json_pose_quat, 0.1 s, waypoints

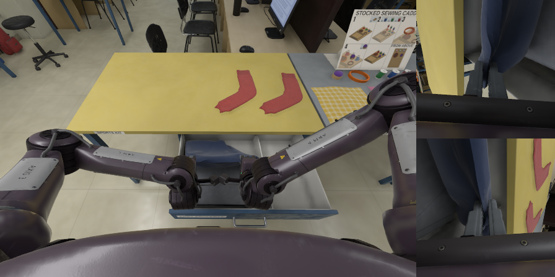R 424 -135 164, 82 -1 -57, 57 0 82, 7. L 423 64 163, 82 0 -57, -57 0 -82, 7. Base. Head 0 55. Camera 127 0 739, 57 0 -82, 0 -100 0
{"right": {"position": [0.424, -0.135, 0.164], "rotation": [0.330, 0.629, 0.624, 0.328], "gripper": 0.007}, "left": {"position": [0.423, 0.064, 0.163], "rotation": [0.328, -0.624, 0.628, -0.329], "gripper": 0.007}, "base": [0.000, 0.000, 0.000], "head": [-0.001, 0.961]}

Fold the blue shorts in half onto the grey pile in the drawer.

{"right": {"position": [0.400, -0.135, 0.155], "rotation": [0.302, 0.641, 0.640, 0.296], "gripper": 0.005}, "left": {"position": [0.400, 0.064, 0.153], "rotation": [0.300, -0.638, 0.641, -0.303], "gripper": 0.000}, "head": [-0.002, 0.958]}
